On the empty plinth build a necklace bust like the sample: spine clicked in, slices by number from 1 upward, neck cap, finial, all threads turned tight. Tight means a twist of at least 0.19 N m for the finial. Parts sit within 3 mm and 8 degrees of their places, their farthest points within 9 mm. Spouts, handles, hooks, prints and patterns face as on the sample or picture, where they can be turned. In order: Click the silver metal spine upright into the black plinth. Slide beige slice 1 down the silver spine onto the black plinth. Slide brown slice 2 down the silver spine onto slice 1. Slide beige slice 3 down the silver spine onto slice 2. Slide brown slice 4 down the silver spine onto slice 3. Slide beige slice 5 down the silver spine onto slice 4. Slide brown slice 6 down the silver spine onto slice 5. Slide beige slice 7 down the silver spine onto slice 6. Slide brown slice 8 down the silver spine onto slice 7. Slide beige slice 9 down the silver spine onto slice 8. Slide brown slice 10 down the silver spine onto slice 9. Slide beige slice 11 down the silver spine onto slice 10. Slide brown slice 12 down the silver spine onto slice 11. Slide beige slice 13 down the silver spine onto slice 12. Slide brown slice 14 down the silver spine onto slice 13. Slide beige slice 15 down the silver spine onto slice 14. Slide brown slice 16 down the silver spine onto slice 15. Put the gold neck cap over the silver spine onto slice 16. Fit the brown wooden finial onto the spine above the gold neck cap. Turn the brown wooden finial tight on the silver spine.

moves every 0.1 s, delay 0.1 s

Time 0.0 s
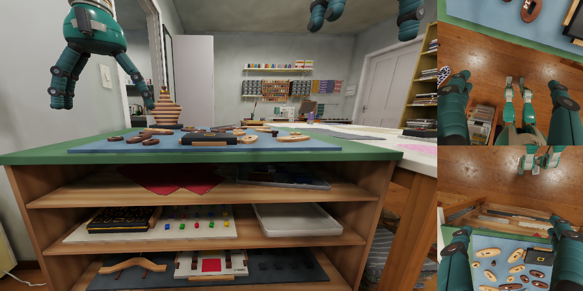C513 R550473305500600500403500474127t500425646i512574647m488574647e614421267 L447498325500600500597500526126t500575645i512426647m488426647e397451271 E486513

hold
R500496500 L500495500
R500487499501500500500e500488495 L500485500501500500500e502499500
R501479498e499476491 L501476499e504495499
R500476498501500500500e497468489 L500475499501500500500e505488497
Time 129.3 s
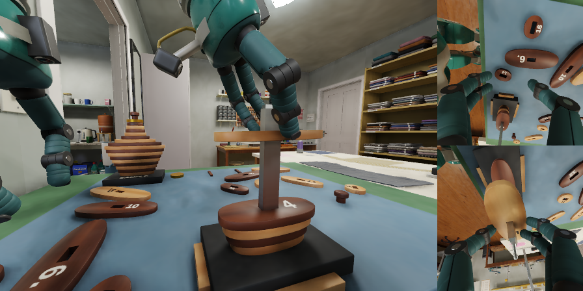C505 R518500296551585514488491599045t500468645i512534647m488524646e556420281 L460512282515599503465503594060t500539645i512462647m488462647e378465267 E500505

R500541499
R500530499
R500521499t500504499i500492499
R500510499t500501500i500497500
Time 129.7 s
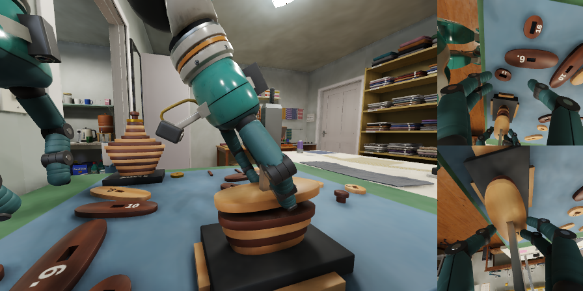C505 R518517296551585514488491599045t500468645i512534647m488524646e551428286 L460512282515599503465503594060t500539645i512462647m488462647e378465267 E500505

R500503499t500499500i500501500m500501500
Rt500498500i500502500m500502500
Rt500496500i500503500m500504500
Rt500495500i500503500m500505500
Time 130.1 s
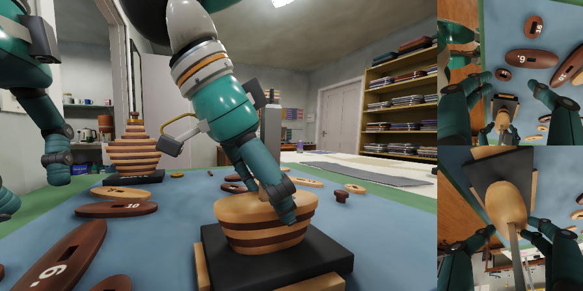C505 R518520296551585514488490599047t500467645i512537647m488525646e551430287 L460512282515599502465503594060t500539645i512462647m488462647e378465267 E500505

Rt500493500i500507500m500515501
Ri500504500m500514501
Ri500500499m500509500
Rm500503500
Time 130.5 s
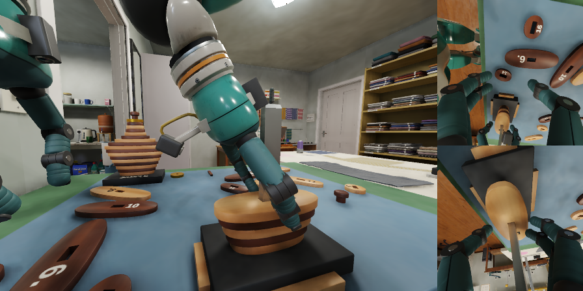C505 R518520296551585514488491599062t500460645i512542647m488536646e551430287 L460512282515599502465503594060t500539645i512462647m488462647e378465267 E500505

hold
hold
R490493497 L498496503500508498500t500503500i500497500m500497500
R480485495 L495492507500518495500
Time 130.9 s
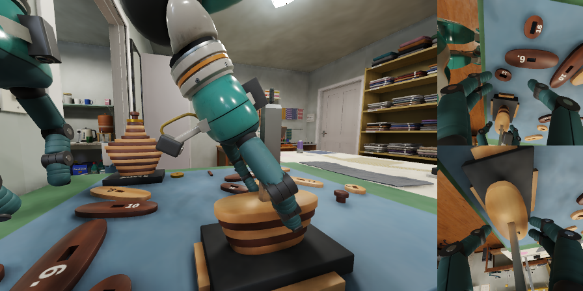C505 R518520296551585514488491599064t500459645i512540646m488540646e551430287 L460512282516599502467503594060t500539645i512462647m488462647e378465267 E500505

R476477495 L492491511500527493500i500498500
R483471496 L491492514499534491500m500499500
R510468504e516482490 L492498515498538490500
R539467512e541480490 L493506514497540490500
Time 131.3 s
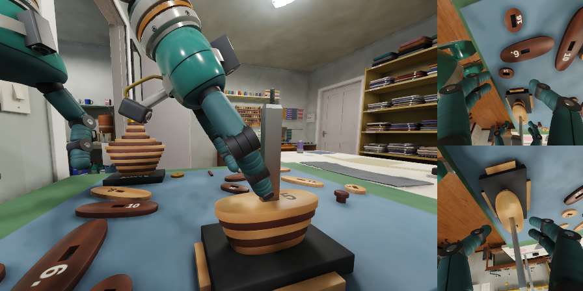C505 R510509294551585514488491599064t500459645i512540646m488540646e547427284 L457509287526596492509506599065t500542645i512460647m488460647e375466262 E500505

R554468516e556482489 L495515513495541491500
R556468516 L496521512494541492500
R554468516500500499500 L496527511494540493500
R553468516 L496530510493537494500
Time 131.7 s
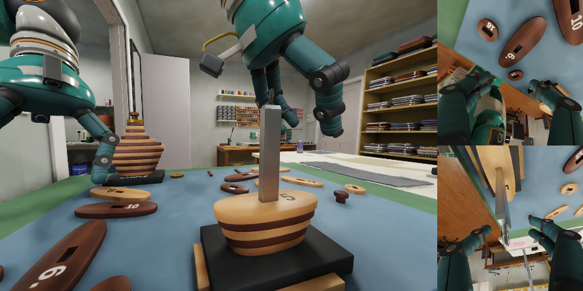C505 R532495300550585514488491599064t500459645i512540646m488540646e568419279 L454516291527591468564508576065t500542645i512460647m488460647e378476267 E500505

R553469516 L497531508494529496500e518521519
R551470515e543498477 L499529505496520498500
R541476511 L499518502499510499500
R529481508501500499500 L499508500
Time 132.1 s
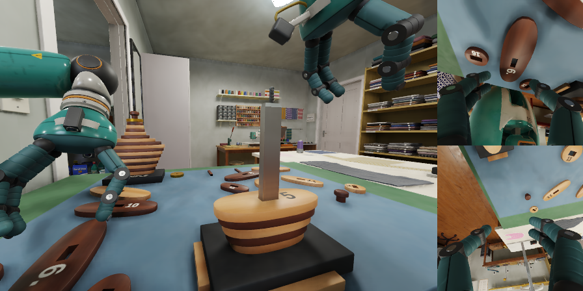C505 R554482307550586513488491599064t500459645i512540646m488540646e590418271 L453528294516586452588509546065t500542645i512460647m488460647e385485275 E500505

R519488506 L499503500
R513492505
R510494503
R509495503
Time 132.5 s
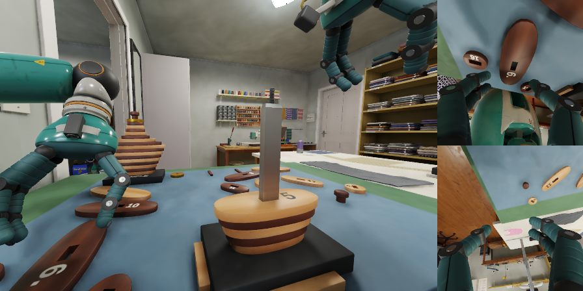C505 R563477309551585514488491599064t500459645i512540646m488540646e597418266 L453529294516587453589508545065t500542645i512460647m488460647e386487275 E500505

R509495503
R508495502
R505496501
hold
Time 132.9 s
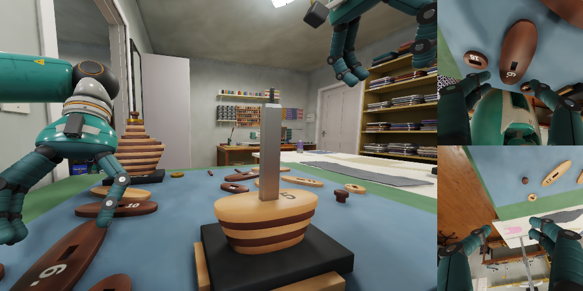C505 R566475310551585514488491599064t500459645i512540646m488540646e600419265 L453529294516587453589508546065t500542645i512460647m488460647e386487275 E500505

hold
hold
L501507501
L503514501501500499500
L502517501
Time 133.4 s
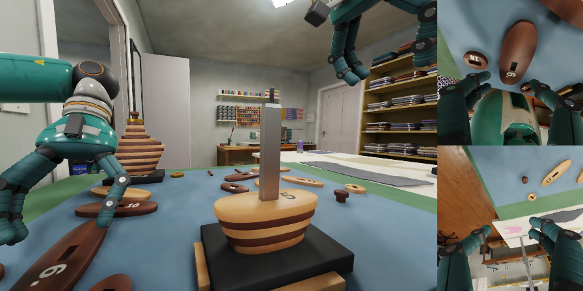C505 R566475310551585514488491599064t500459645i512540646m488540646e600419264 L453530294516587453589508546065t500542645i512460647m488460647e386487275 E500505

L501515500500500499500
L501512500
L500510500
L500507500
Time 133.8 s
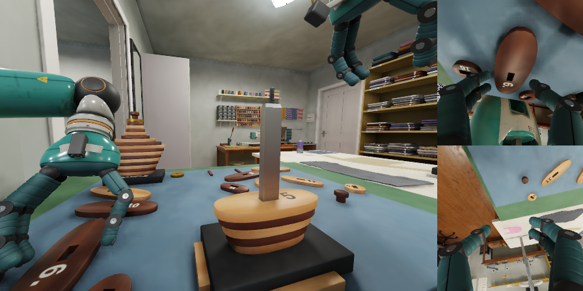C505 R566475310551585514488491599064t500459645i512540646m488540646e600419264 L454536294517587453589507546065t500542645i512460647m488460647e386490275 E500505

hold
hold
L500502500500500501500t500496500i500504500m500504500
L500502500500500502500t500488500i500512500m500512500
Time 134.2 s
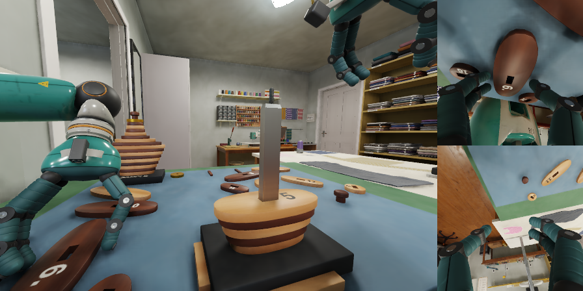C505 R566475310551585514488491599064t500459645i512540646m488540646e600419265 L454538294517587453589507546065t500541645i512459646m488460647e386491275 E500505

Lm500512500
Lt500495500i500503500m500502500
L498502499499500501500t500496499i500503499m500501499
Lt500493499i500506499m500503499
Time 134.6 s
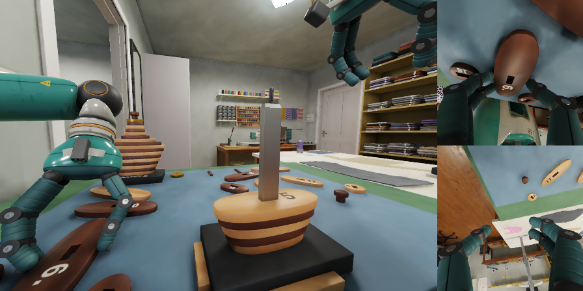C505 R566475310551585514488491599064t500459645i512540646m488540646e600419265 L454537295516587453589508546052t500536646i512465647m488468647e386491275 E500505

Lt500492499
Lt500491499
Li500506500m500503500
L499500499
L499496499t500491499i500507499
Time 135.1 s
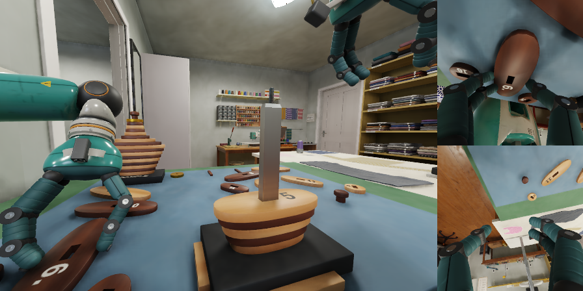C505 R566475310551585514488491599064t500459645i512540646m488540646e600419265 L454538295516587453589508546049t500535645i512466646m488472646e386491275 E500505

L499484499i500508499m500502500
R500500500 L500469500500498501500i500510499
L503453501500492500500
L506441501500485500500
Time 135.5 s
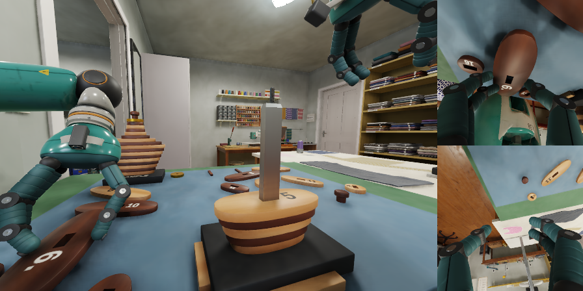C505 R566475310551585514488491599064t500459645i512540646m488540646e600419264 L454531294516587453588509547046t500533645i512465647m488474646e386488276 E500505

L508434500500480500500
L510431500499477500500
L510431500499475500500
L512433501500474500500
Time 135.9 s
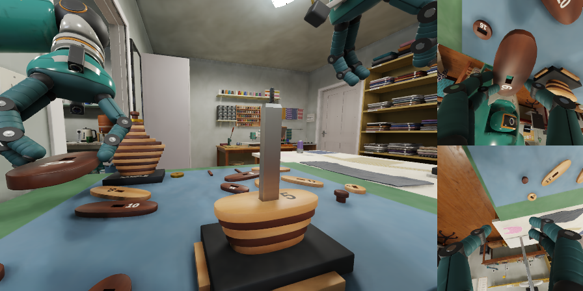C505 R566475310551585514488491599064t500459645i512540646m488540646e600419265 L457503295528587459572509569046t500533645i512465647m488475646e385475275 E500505

L520436501500473500500
L530443502500472499500e511467504
L545465504500472499500e517474510
L554489505499475500500
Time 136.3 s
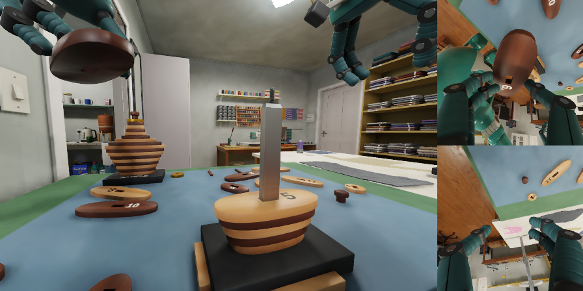C505 R566475310551585514488491599064t500459645i512540646m488540646e600419265 L466476296542587474540508591046t500533645i512465647m488475646e387460275 E500505

L544508504499482500500
L526516503500490499500
L510514501500495499500
hold
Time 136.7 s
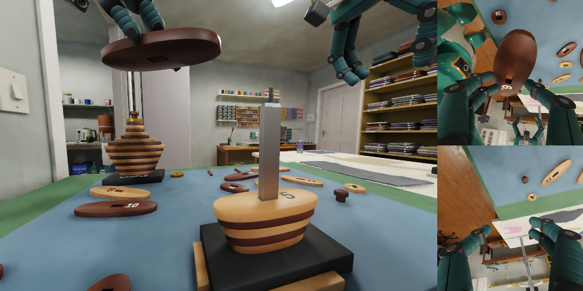C505 R566475310551585514488491599064t500459645i512540646m488540646e600419264 L484476298548587486514509599046t500533645i512465647m488475646e393457281 E500505

L500501500
hold
hold
B500498502
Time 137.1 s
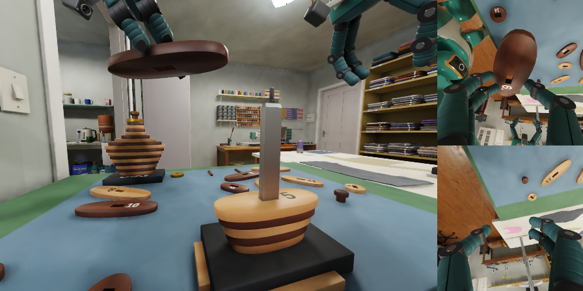C505 R566475310551585514488491599064t500459645i512540646m488540646e600419265 L485477298548586486512509599046t500533645i512465647m488475646e394458281 E500505

B500495505
B500490509
B500486512
B500483515
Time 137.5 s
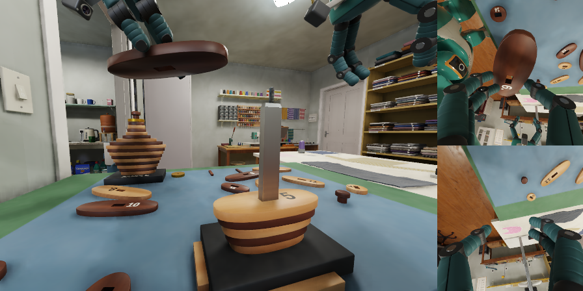C505 R566475310551585514488491599064t500459645i512540646m488540646e601419265 L485477298549586486512509599046t500533645i512465647m488475646e394458281 E500505

B500480518
B500476522
B501473525
B501471527
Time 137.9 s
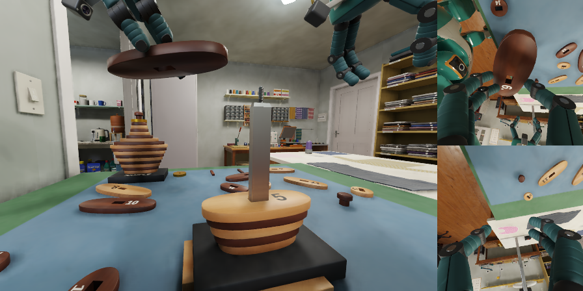C505 R566475310551585514488491599064t500459645i512540646m488540646e601419265 L485477298549586486512509599046t500533645i512465647m488475646e394458281 E500505

B501468529
B501466531
B501464532
B501463533
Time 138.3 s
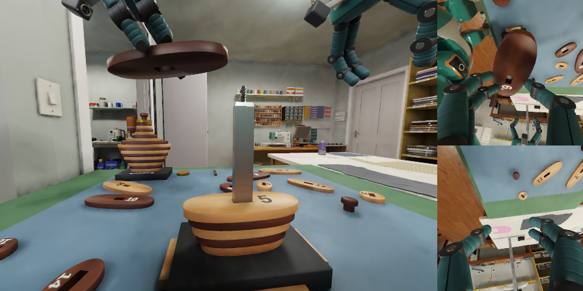C505 R566475310551585514488491599064t500459645i512540646m488540646e600419265 L485477298549586486512509599046t500533645i512465647m488475646e394458281 E500505

B501462535
B501461536
B502461535
B502461535
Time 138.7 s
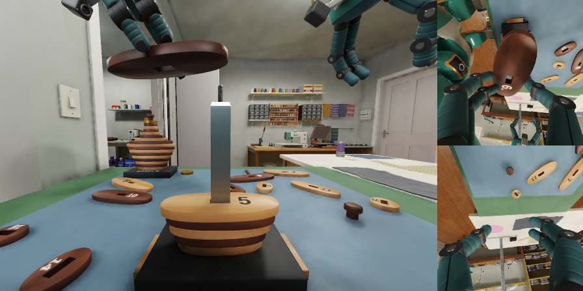C505 R566475310551585514488491599064t500459645i512540646m488540646e600419265 L485477298548586486512509599046t500533645i512465647m488475646e394458281 E500505

B501462535
B501463534
B501464533
B501466531
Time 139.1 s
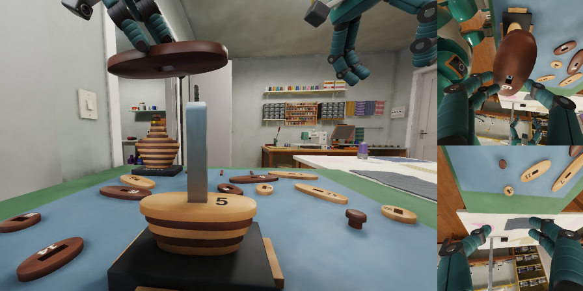C505 R566475310551585514488491599064t500459645i512540646m488540646e600419265 L485477298548586486512509599046t500533645i512465647m488475646e393458281 E500505

B501468529
B501470527
B501473525
B500476522
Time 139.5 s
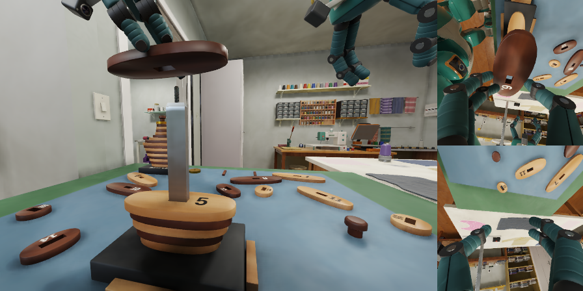C505 R566475310551585514488491599064t500459645i512540646m488540646e600419265 L485477298548586486512509599046t500533645i512465647m488475646e393458281 E500505

B500480519
Lt500494499i500511498 B500483516
B500486512
B500490509
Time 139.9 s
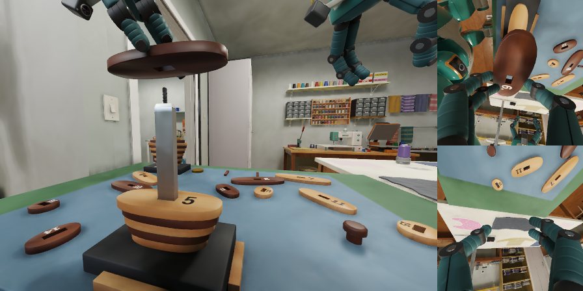C505 R566475310551585514488491599064t500459645i512540646m488540646e600419265 L485477298548586486512509599046t500533645i512465647m488475646e393458281 E500505

B500494505
hold
hold
L499501500
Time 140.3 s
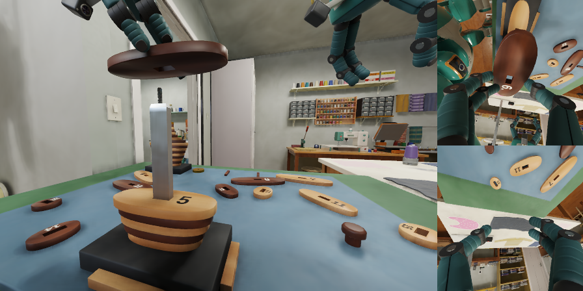C505 R566475310551585514488491599064t500459645i512540646m488540646e600419265 L485477298548586486512509599046t500533646i512465647m488475646e393458281 E500505

L496509501500499500500
L494518502500498500500
L495522502
L497522501
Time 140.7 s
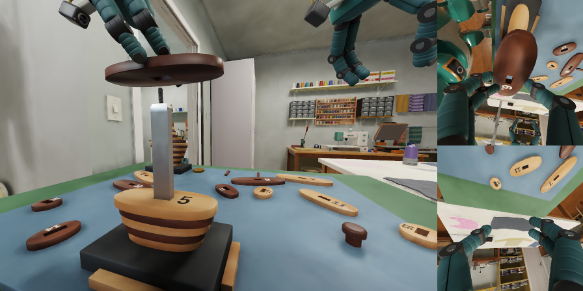C505 R566475310551585514488491599064t500459645i512540646m488540646e600419265 L484481298549586487511509599046t500533646i512465647m488475646e392459280 E500505

L500521500
L500522500
L500533500
L500544500
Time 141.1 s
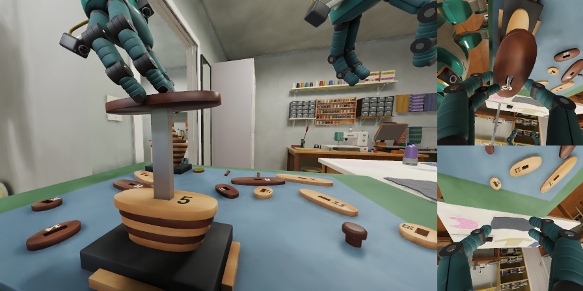C505 R566475310551585514488491599064t500459645i512540646m488540646e600419265 L483491298549586487510509599046t500533646i512465647m488475646e389464279 E500505

L500551500
L500550500
L500539500
L500524499t500495499i500508498
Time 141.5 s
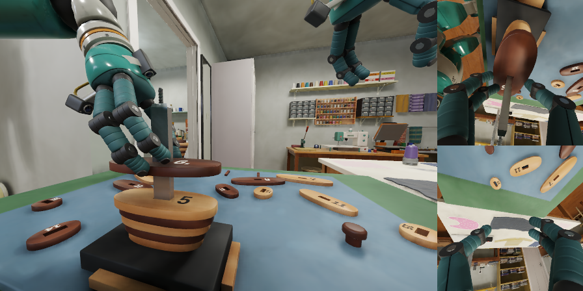C505 R566475310551585514488491599064t500459645i512540646m488540646e600419265 L483511299549586487510509599046t500533646i512465647m488475646e387474278 E500505

L500512500t500498500i500503500
Lt500501500i500499500m500499500
Lt500502500i500498500m500498500
Lt500503500i500497500m500496500
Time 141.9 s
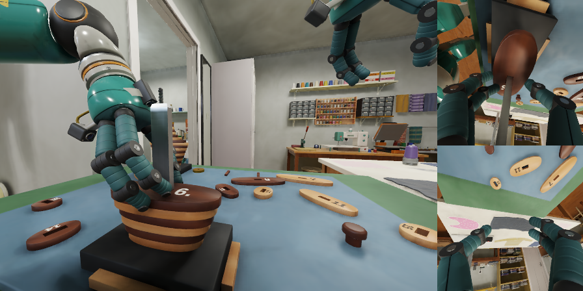C505 R566475310551585514488491599064t500459645i512540646m488540646e600419265 L483518298549586487511509599048t500534646i512463647m488475646e387477277 E500505

Lt500504500i500496500m500495500
Lt500507500i500494500m500487501
Li500497500
Li500499500
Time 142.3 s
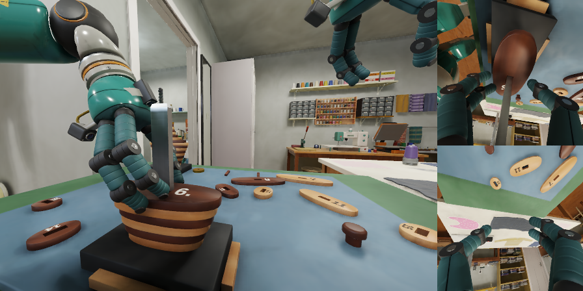C505 R566475310551585514488491599064t500459645i512540646m488540646e600419265 L483518298548587487510509599060t500540646i512459647m488466646e387477277 E500505

Lt500501500m500496500
hold
hold
R501507508500490500500t500499500i500501500m500501500 L488492503m500499500
R502515518500478500500 L475484507500499500500
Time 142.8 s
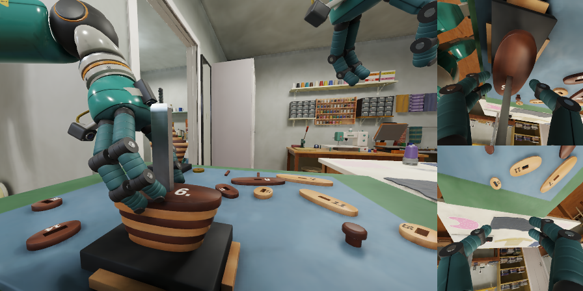C505 R566475310551585514488491599064t500459645i512540646m488540646e600419265 L483518299548587487510509599065t500542646i512458647m488460647e387477277 E500505

R503522526500467500500 L465480509500497502500i500501499
R503527532500460500500e524519496 L458480511501494505500
R504530536500455500500e528523493 L448484513502485513500
R505531538501453500500e531527490 L442489513502477520500
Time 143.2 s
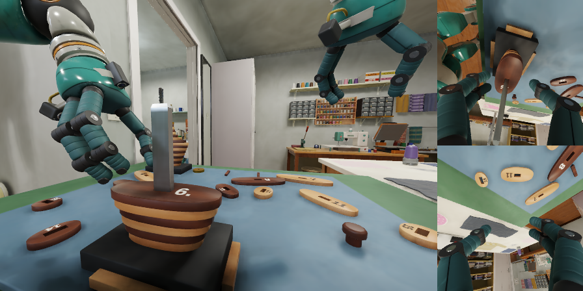C505 R567484321540585534447492584065t500459645i512540646m488540646e608425264 L469510302546588490505508600065t500542646i512459647m488460647e380471269 E500505

R505532538501452500500e530529489 L449493510501477521500
R506532539501452500500e525527490 L460495509500481517500
R506529537501456501500 L475498507499487511500
R505526534501460501500 L485499504499493506500
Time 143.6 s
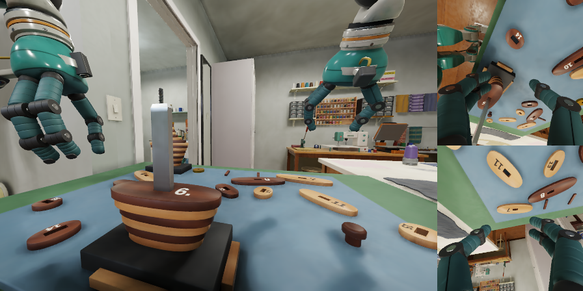C505 R568497338509585552405492530065t500458645i512540646m488540646e619437261 L447507307522598502473504596065t500542646i512460646m488460647e375462261 E500505

R505525532501463500500 L492500502499497504500
R505523531501465500500
R505523530501467500500e498524518
R504523530501467500500 L500500500500500500500
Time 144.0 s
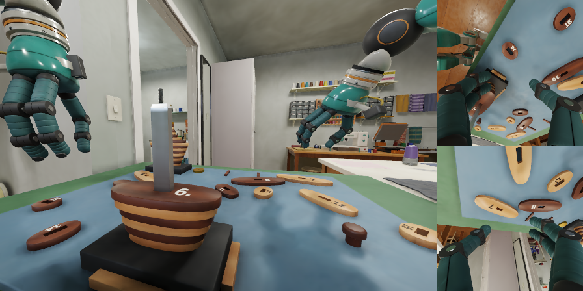C505 R570508352480585549403491476065t500458645i512540646m488540646e622445263 L442507308516599502466503594065t500542646i512460646m488460647e375462261 E500505

R505525530500467499500
R504525530501467499500e486550533
R503530525501472500500e484553530
R504535519500478500500e479540526
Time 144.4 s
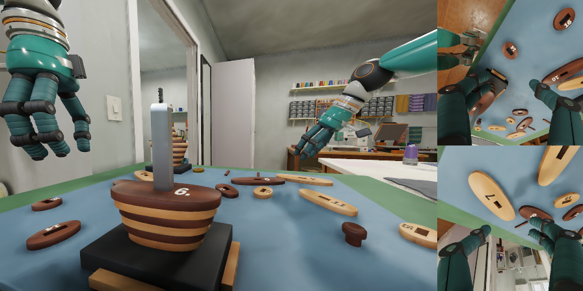C505 R570517365460585534426491433065t500458645i512540646m488540646e618460275 L442506308515599503466503594065t500542646i512460646m488460647e375461261 E500505

R501523511501487500500
R500510504
R501503500
hold
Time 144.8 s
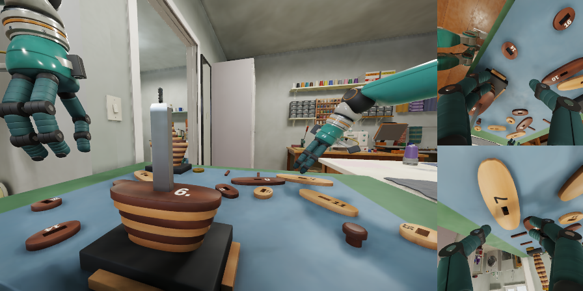C505 R571528369453585524442491419065t500458645i512540646m488540646e612472282 L442506308515599503466503594065t500542646i512460646m488460647e375461261 E500505

hold
hold
R502506501501499499500
R503513503502499499500
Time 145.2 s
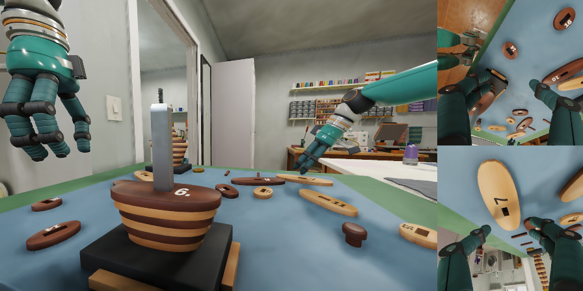C505 R571528369453585525442491419065t500458645i512540646m488540646e612472282 L442507308516599502466503594065t500542646i512460646m488460647e375461261 E500505

R503516503
R502514501
R501511500
R500510500
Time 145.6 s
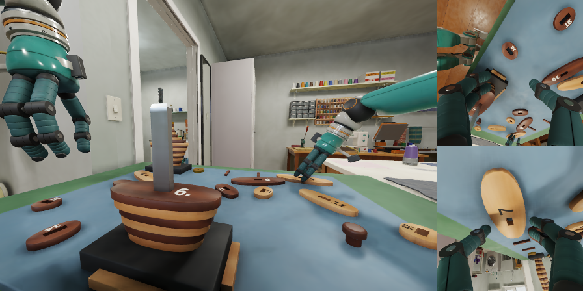C505 R572534370454585526442493419065t500458645i512540646m488540646e612475282 L442507308516599502466503594065t500542646i512460646m488460647e375461261 E500505

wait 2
R500502500
Rt500499500
Rt500504500i500496500m500496500
R499502500499500500500t500512500i500488500m500488500
R499501500498500500500
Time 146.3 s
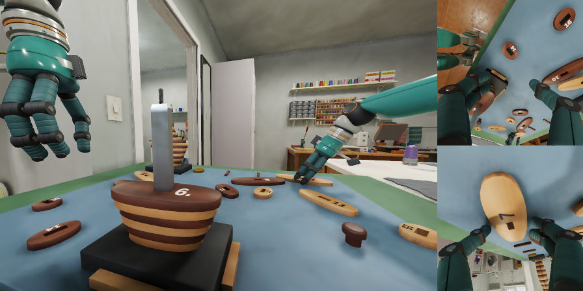C505 R572536371453585526442493419065t500459645i512541646m488540646e611476282 L442507308516599502466503594065t500542646i512460646m488460647e375462261 E500505

Rt500510500i500488500m500495500
R500502500t500499500i500501500m500495500
Rt500504499i500497499m500499499
Rt500507498i500495499m500496499
Rt500508498i500493499
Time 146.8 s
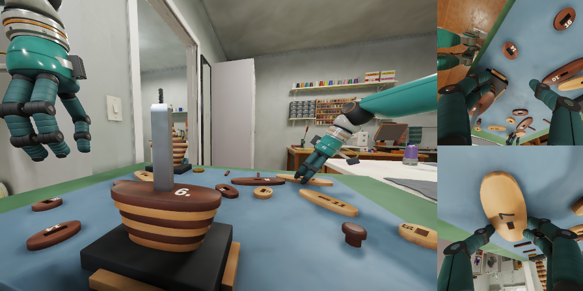C505 R572536371454585525442492419049t500466645i512536647m488528646e611476283 L442507308516599502466503594065t500542646i512460646m488460647e375462261 E500505

Rm500497500
Rt500507499
R500500500
R500495499
R499483499i500491499
R495469497e504482496
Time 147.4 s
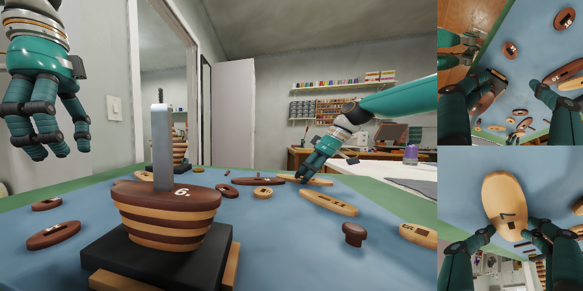C505 R572535370453585524442492419046t500468645i512536647m488525646e611476283 L442507308516599502466503594065t500542646i512460646m488460647e375462261 E500505

R481461486500498501500e509476490
R468458474500497501500e512472487
R458460465500497500500
R453462461500497500500
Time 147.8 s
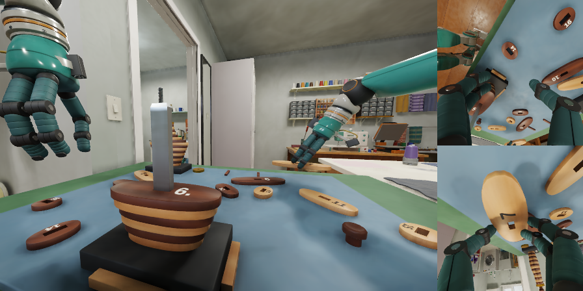C505 R564520364452585524444492418046t500468645i512536647m488525646e614467279 L442506308516599502466503594065t500542646i512460646m488460647e375461261 E500505

R452465460499496500500
R451464460499496501500e499478495
R451465460500496501500e496478497
R451464460500496501500e494480499
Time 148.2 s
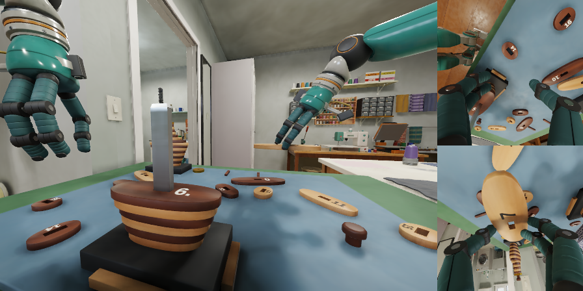C505 R544505347452585521448492415046t500468645i512536647m488525646e617457275 L442506308516599502466503594065t500542646i512460646m488460647e375461261 E500505

R451464460499496501500e489480503
R452466460499496500500e486480506
R452464460500496500500e481478506 L500500500
R451466460499496500500e478478508 Le501498500
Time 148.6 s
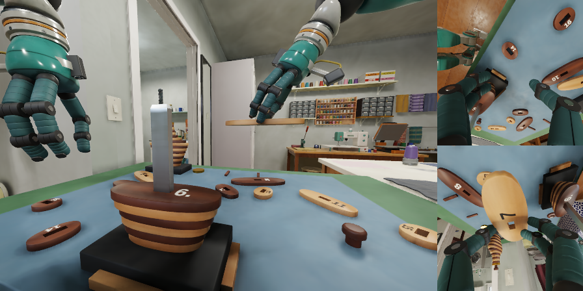C505 R523490330451585519452492413046t500468645i512536647m488525646e612448275 L442507308516599503466503594065t500542646i512460646m488460647e375462261 E500505

R451469459499496501500e474478509
R449469458500495501500e471475508
R449485457499496500500e467480511
R448492458500496501500e464482511
